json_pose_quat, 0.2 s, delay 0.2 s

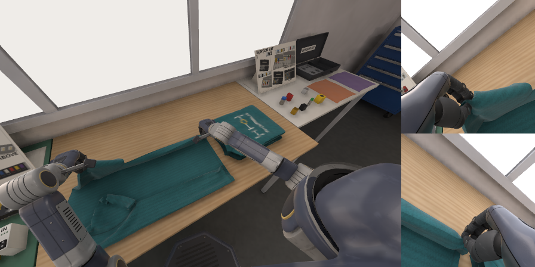R 575 -197 868, 24 2 -97, 97 8 24, 0, tips 15 50 119, 20 58 126, 3 55 124, -12 50 122, -28 52 109. L 492 299 952, 20 3 -98, -97 -16 -20, 0, tips 12 -51 119, 24 -57 126, 4 -61 127, -13 -51 122, -28 -53 109. Base. Camera 107 -25 1453, 62 -21 -76, -32 -95 0
{"right": {"position": [0.575, -0.197, 0.868], "rotation": [0.082, 0.673, 0.730, 0.090], "gripper": 0.000, "thumb": [0.015, 0.050, 0.119], "index": [0.020, 0.058, 0.126], "middle": [0.003, 0.055, 0.124], "ring": [-0.012, 0.050, 0.122], "little": [-0.028, 0.052, 0.109]}, "left": {"position": [0.492, 0.299, 0.952], "rotation": [0.078, -0.759, 0.643, -0.065], "gripper": 0.000, "thumb": [0.012, -0.051, 0.119], "index": [0.024, -0.057, 0.126], "middle": [0.004, -0.061, 0.127], "ring": [-0.013, -0.051, 0.122], "little": [-0.028, -0.053, 0.109]}, "base": [0.000, 0.000, 0.000]}

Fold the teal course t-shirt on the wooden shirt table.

{"right": {"position": [0.561, -0.199, 0.858], "rotation": [0.094, 0.663, 0.735, 0.105], "thumb": [0.020, 0.073, 0.105], "index": [0.019, 0.036, 0.116], "middle": [0.005, 0.046, 0.120], "ring": [-0.012, 0.051, 0.122]}, "left": {"position": [0.457, 0.293, 0.923], "rotation": [0.090, -0.758, 0.642, -0.074], "thumb": [0.019, -0.074, 0.105], "index": [0.019, -0.035, 0.115], "middle": [0.005, -0.047, 0.120], "little": [-0.027, -0.053, 0.109]}}
